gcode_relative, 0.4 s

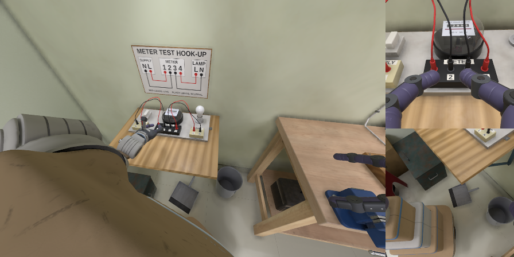R 355 -91 399, -6 73 -68, 98 -7 -16, 126, tips 0 -74 146, 0 74 147. L 309 532 166, 75 51 -42, 56 -83 0, 21, tips 0 19 146, 0 -18 146. Base. Camera 75 55 647, 52 47 -71, 67 -75 0

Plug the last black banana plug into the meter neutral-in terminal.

M2
